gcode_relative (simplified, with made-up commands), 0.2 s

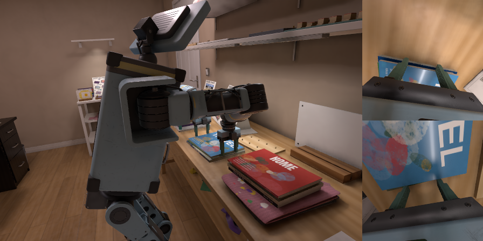R 443 34 35, 0 -6 -100, 100 9 -1, 70. L 417 327 35, 0 4 -100, 100 9 1, 71. Base. Camera -56 -816 535, 27 91 -31, 95 -31 -7

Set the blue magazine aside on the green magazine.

T1 G91 G1 X2.8 Y-11.6 Z1.0 A-0.1 B0.0 C0.0 S69.8
T2 G91 G1 X-0.8 Y10.3 Z2.0 A0.1 B0.0 C-0.2 S70.5
